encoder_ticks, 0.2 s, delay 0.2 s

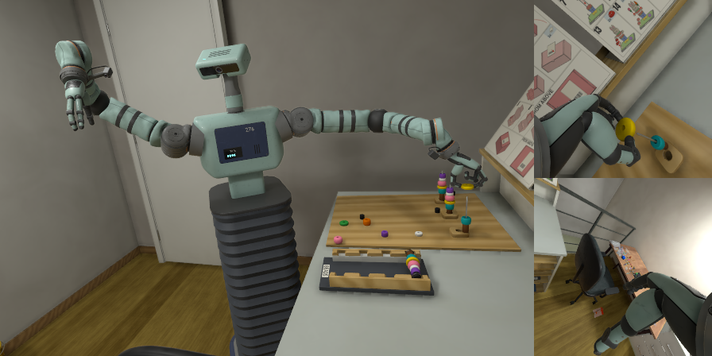R joints 39 127 -9 101 149 -92 42, 339 -421 513, 0 0 -100, 100 0 0, 81, tips 13 -10 103, 18 89 104, 3 90 105. L joints 22 83 -21 83 75 -83 87, 448 624 170, 0 0 -100, -57 -82 0, 17, tips 14 -18 91, 14 -59 92, 6 -37 53. Torso joints 399. Base. Camera 1279 -111 565, -95 15 -29, 19 97 -13
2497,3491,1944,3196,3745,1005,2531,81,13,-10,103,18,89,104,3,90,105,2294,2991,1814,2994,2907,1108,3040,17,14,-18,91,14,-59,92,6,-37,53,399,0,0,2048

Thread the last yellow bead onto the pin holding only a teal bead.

2498,3492,1943,3196,3745,1005,2531,81,13,-10,103,18,89,104,3,90,105,2284,2964,1802,2982,2869,1136,3041,3,14,-23,88,15,-51,90,6,-37,54,399,0,0,2048
